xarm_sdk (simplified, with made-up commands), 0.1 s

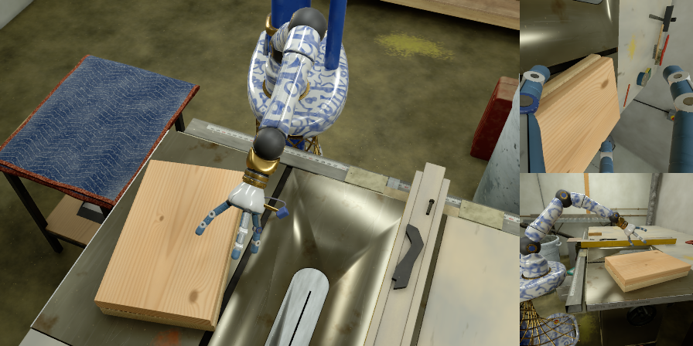R 772 -89 1037, 73 -31 -61, 31 -65 70, 142, tips 0 -82 147, 71 41 147, -71 41 147. Camera 1386 58 2110, -61 -7 -79, -9 100 -2
arm.set_servo_cartesian([771.6, -88.7, 1037.1, 130.9, -22.4, 49.1])
arm.set_gripper_position(850)
arm.move_thumb(0.0, -82.0, 146.7)
arm.move_index(71.0, 41.1, 146.7)
arm.move_middle(-71.0, 41.0, 146.7)

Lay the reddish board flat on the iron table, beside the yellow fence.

arm.set_servo_cartesian([808.5, -129.5, 1034.0, 129.2, -28.3, 45.6])
arm.move_thumb(0.0, -81.7, 146.8)
arm.move_index(70.5, 40.7, 146.2)
arm.move_middle(-70.6, 40.7, 146.2)
